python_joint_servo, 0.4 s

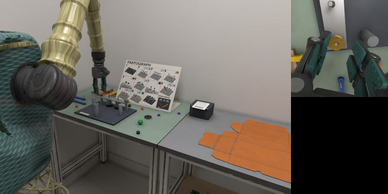R joints 142 -11 20 105 -7 -36 146, 685 30 110, -1 0 -100, -88 47 1, 40. Torso joints 565. Base. Camera -446 -786 563, 86 37 -34, 41 -91 3
arm.servo_j([2.473, -0.191, 0.348, 1.836, -0.118, -0.628, 2.551])
arm.gripper.move(0.040)
torso.move(0.565)
base.move(0.000, 0.000, 0.000)

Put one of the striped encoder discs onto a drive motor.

arm.servo_j([2.475, -0.160, 0.504, 1.879, -0.319, -0.630, 2.228])
arm.gripper.move(0.060)
